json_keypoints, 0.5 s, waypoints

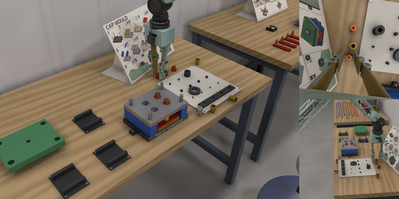R 307 -799 27, 0 0 -100, 0 100 0, 42. Camera 1166 99 780, -53 -60 -60, -75 66 0
{"arm": {"points": [307.0, -799.4, 147.3, 307.0, -830.3, 27.3, 307.0, -768.5, 27.3]}}

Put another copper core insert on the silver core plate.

{"arm": {"points": [306.9, -799.2, 147.3, 307.0, -809.3, 27.4, 307.0, -789.3, 27.3]}}
